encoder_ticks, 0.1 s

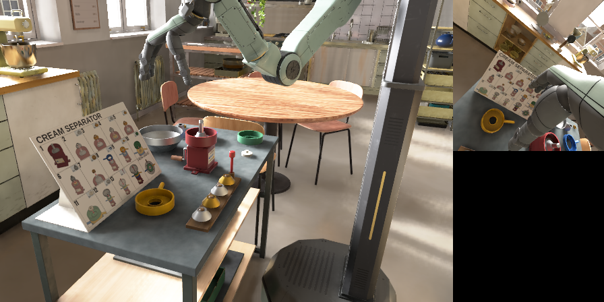R joints -60 44 91 -34 -111 40, 490 521 420, 0 0 -100, 100 0 0, 115, tips 19 -13 148, 27 125 149, 5 126 150, -16 126 145. Torso joints 721. Base. Camera -27 1339 599, 35 -86 -38, -92 -39 3
1362,2554,3088,1658,780,2508,115,19,-13,148,27,125,149,5,126,150,-16,126,145,721,0,0,2048

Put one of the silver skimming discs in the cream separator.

1362,2554,3090,1659,779,2508,115,19,-13,148,27,125,149,5,126,150,-16,126,145,721,14,0,2079
